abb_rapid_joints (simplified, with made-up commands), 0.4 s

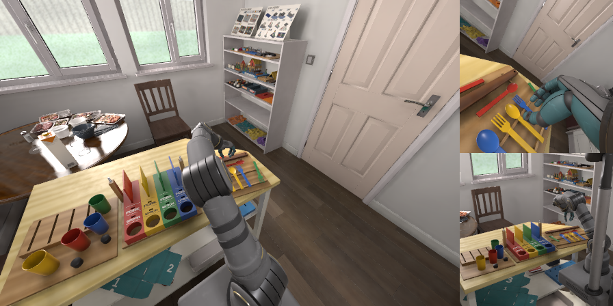R joints -16 33 -38 83 -22 59 94, 526 -207 151, 11 -6 -99, -13 -99 4, 21, tips 13 23 105, 18 56 105, 4 56 106. Torso joints 478. Base. Head -33 39. Camera 11 112 661, 65 -43 -63, -55 -83 0
MoveAbsJ [-15.8,33.1,-37.9,83.3,-21.6,59.1,93.9], v10, fine, tool0;
g_MoveTo 20.8;
Set_thumb [12.8,22.6,104.7];
Set_index [17.5,56.2,105.1];
Set_middle [3.8,56.0,105.7];
Set_torso [478.0];
Set_base [0.0,0.0,0.0];
Set_head [-33.4,39.4];

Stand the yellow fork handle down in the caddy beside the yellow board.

MoveAbsJ [-12.8,39.7,-35.0,83.1,-17.1,65.8,92.0], v200, fine, tool0;
Set_thumb [12.9,22.4,104.7];
Set_middle [3.8,55.6,105.6];
Set_base [0.0,-0.1,0.0];
